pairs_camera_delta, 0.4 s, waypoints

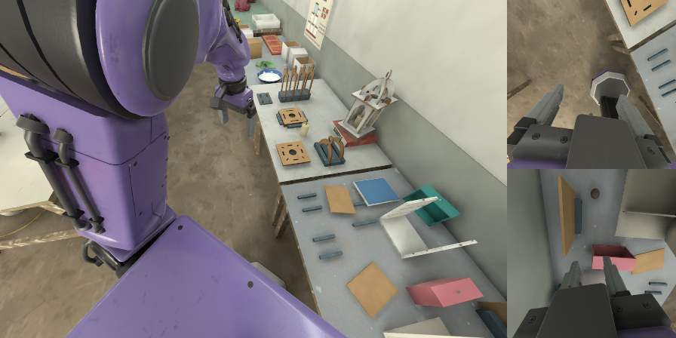R 657 316 358, -1 57 82, -90 35 -25, 40. L -52 -141 544, 0 58 82, 83 45 -32, 94. Base. Camera 688, 0 -58 -81

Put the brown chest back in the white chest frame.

R: position x=+59 y=+37 z=-6 rotation rx=-0.6 ry=+8.1 rz=+10.5 | L: position x=+0 y=+0 z=+0 | base forward=+0 left=+0 turn_left=+0.0
